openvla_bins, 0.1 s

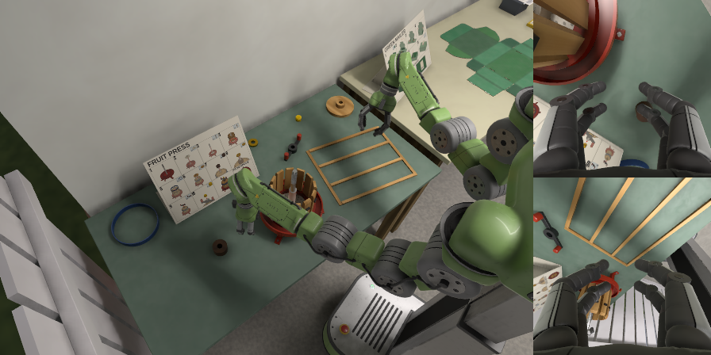R 393 -186 1365, -24 78 58, 89 42 -18, 35, tips 19 -26 147, 18 26 147, -18 26 147, -18 -26 146. L -58 160 1261, 4 56 83, -23 81 -54, 45, tips 19 31 146, 18 -31 147, -18 -31 147, -18 31 147. Base. Camera 1220, 0 -56 -83

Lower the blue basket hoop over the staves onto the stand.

128 128 128 128 128 128 71 128 128 128 128 128 128 128 128 128 128 128 128 129 141 130 128 136 145 91 128 128 128 128 128 128 128 128 128 128 128 128 128 128 128
